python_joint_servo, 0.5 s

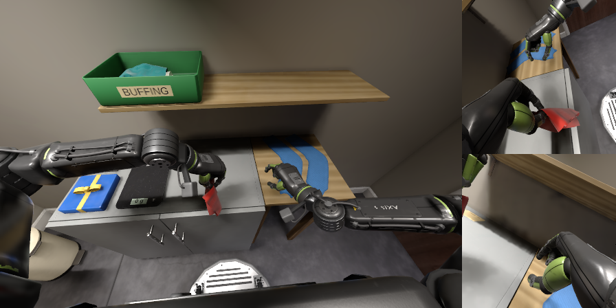R joints 68 71 -113 139 -32 -54 115, 404 -171 901, 50 30 -81, 83 12 55, 19, tips 15 23 124, 15 71 125, 6 44 74, -10 40 66, -21 39 60. L joints 82 40 -85 128 71 -65 26, 355 30 953, -3 7 -100, -44 90 8, 0, tips 15 -40 122, 17 -55 123, 7 -45 63, -11 -43 56, -22 -42 51. Torso joints 412. Base. Camera 100 -7 1380, 67 -5 -74, -8 -100 0
right.servo_j([1.179, 1.242, -1.969, 2.423, -0.564, -0.946, 2.001])
right.gripper.move(0.019)
right.move_thumb(0.015, 0.023, 0.124)
right.move_index(0.015, 0.071, 0.125)
right.move_middle(0.006, 0.044, 0.074)
right.move_ring(-0.010, 0.040, 0.066)
right.move_little(-0.021, 0.039, 0.060)
left.servo_j([1.435, 0.697, -1.477, 2.233, 1.244, -1.126, 0.458])
left.gripper.move(0.000)
left.move_thumb(0.015, -0.040, 0.122)
left.move_index(0.017, -0.055, 0.123)
left.move_middle(0.007, -0.045, 0.063)
left.move_ring(-0.011, -0.043, 0.056)
left.move_little(-0.022, -0.042, 0.051)
torso.move(0.412)
base.move(0.000, 0.000, 0.000)

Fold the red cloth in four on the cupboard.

right.move_index(0.015, 0.070, 0.125)
right.move_middle(0.006, 0.043, 0.074)
right.move_little(-0.021, 0.039, 0.059)
left.servo_j([1.439, 0.630, -1.480, 2.328, 1.074, -1.320, 0.909])
left.move_thumb(0.016, -0.045, 0.121)
left.move_index(0.018, -0.051, 0.122)
left.move_ring(-0.011, -0.043, 0.055)
